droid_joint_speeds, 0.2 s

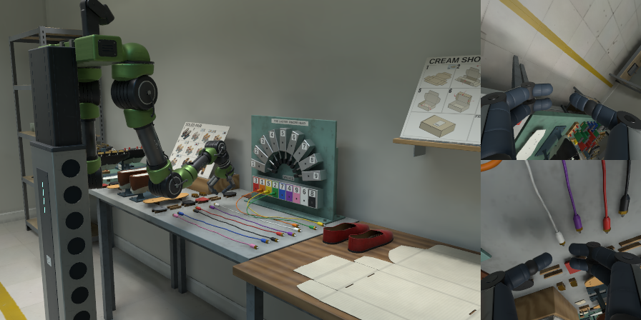R joints -17 16 97 -6 -78 -143, 585 -32 63, -6 29 -96, -96 23 14, 22, tips 0 -21 130, 12 19 131, -12 19 131. L joints 69 0 121 -45 -69 -132, 142 703 140, -13 45 -88, -45 76 46, 23, tips 0 20 130, 12 -19 130, -12 -19 130. Torso joints 597. Base. Camera -634 -1623 564, 64 75 -17, 76 -65 -1

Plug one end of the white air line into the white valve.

[0.05, -0.03, -0.11, 0.27, 0.16, -0.33, 0.82, 0.000, 0.000, 0.000, 0.000, 0.000, 0.000, 0.000, 0.000, 0.000, 0.00, 0.00, 0.00, 0.00, 0.00, 0.00, 0.82, 0.000, 0.000, 0.000, 0.000, 0.000, 0.000, 0.000, 0.000, 0.000, 0.000, 0.000, 0.000, 0.00]
